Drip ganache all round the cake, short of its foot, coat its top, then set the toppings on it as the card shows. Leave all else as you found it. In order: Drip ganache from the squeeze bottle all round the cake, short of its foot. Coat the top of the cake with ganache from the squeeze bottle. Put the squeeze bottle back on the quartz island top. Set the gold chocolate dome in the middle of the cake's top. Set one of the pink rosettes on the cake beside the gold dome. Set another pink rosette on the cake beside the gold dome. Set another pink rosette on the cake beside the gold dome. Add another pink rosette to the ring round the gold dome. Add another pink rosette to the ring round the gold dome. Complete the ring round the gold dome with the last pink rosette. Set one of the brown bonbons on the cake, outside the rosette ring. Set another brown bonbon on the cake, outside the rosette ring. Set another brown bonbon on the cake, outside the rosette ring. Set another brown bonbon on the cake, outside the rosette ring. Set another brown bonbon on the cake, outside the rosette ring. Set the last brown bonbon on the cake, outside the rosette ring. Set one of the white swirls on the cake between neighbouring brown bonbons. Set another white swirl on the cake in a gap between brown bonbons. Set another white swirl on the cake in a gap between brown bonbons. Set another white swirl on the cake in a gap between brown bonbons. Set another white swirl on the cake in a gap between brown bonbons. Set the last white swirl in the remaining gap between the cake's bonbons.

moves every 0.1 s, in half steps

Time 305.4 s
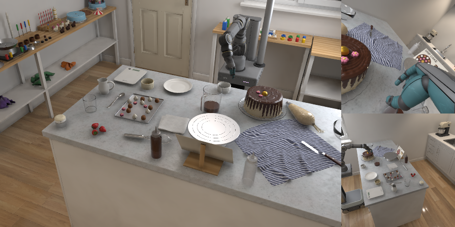C535 R591737693515599500502500400016t512519604i513560605m505536562e618687787

R370480551502564514500
R370482551501562513500
R368484552503560512500
R367484550505556511500
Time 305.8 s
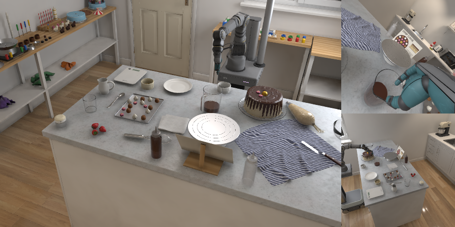C535 R570734701507600497468500405016t512519604i513560605m505536562e618685791

R369484550505552511500
R374486547504546509500
R386488544504538509500
R404492536503528507500
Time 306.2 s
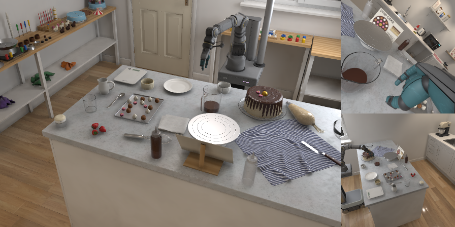C535 R551732708502600499445500417016t512519604i513560605m505536562e615687789

R427494528502520505500
R454496519
hold
hold
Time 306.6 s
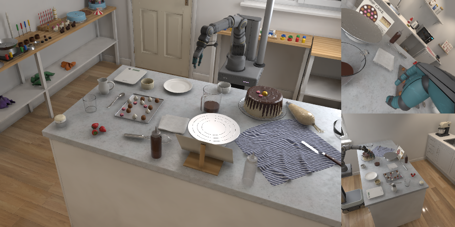C535 R541731712500600500438500422016t512519604i513560605m505536562e613688787

hold
hold
hold
B499498501
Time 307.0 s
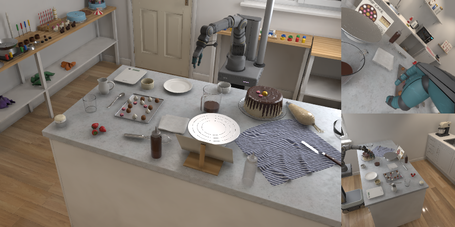C535 R541731712499600500438499422016t512519604i513560605m505536562e613688787

B498494502
B497489504
B496485505
B494481507
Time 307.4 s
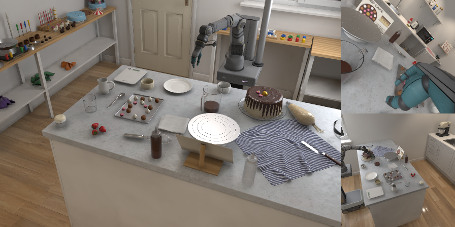C535 R539731714499600500439499421016t512519604i513560605m505536562e610688790

B493476508
B492472510
B491468511
B489464513
